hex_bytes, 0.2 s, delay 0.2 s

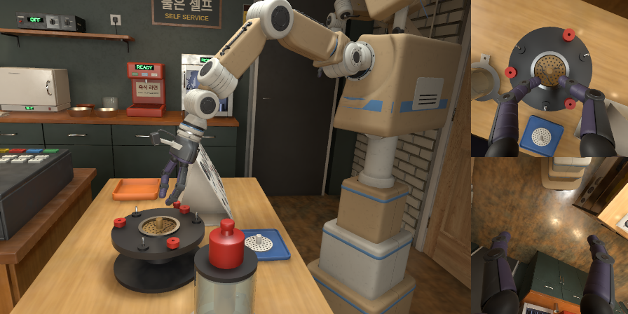R 447 6 1513, 0 100 0, -81 0 -59, 126, tips 0 -74 146, 0 74 147. L -153 299 686, -32 93 -20, -51 0 86, 28, tips 0 23 146, 0 -22 146. Base. Camera 480, 1 27 96, 100 -4 0

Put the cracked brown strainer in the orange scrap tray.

8008008008008008000008008008008008008007E28019137F57DF805C69800800800800800800800800800
